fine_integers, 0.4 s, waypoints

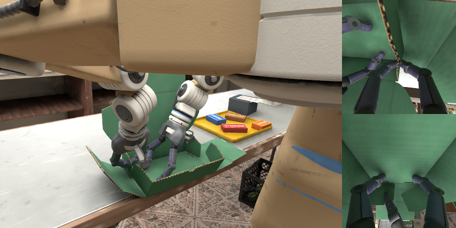R 452 68 818, 5 51 -86, -100 9 0, 60, tips 0 -38 146, 0 38 146. L 486 125 847, 48 -19 -86, 13 98 -15, 0, tips 0 6 145, 0 -7 146. Base. Camera -18 402 1183, 73 -60 -32, -63 -78 4
45163,6848,81849,-18170,19987,5036,5984,0,-3824,14602,0,3820,14638,48576,12451,84686,1227,26137,-2416,0,0,647,14511,0,-747,14605,0,0,0

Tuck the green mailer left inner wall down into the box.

44973,6751,80640,-18204,20069,4850,6976,0,-4186,14687,0,4397,14840,48240,12492,84256,1258,26216,-2421,54,0,-652,13865,0,1277,13565,-1,-4,-2
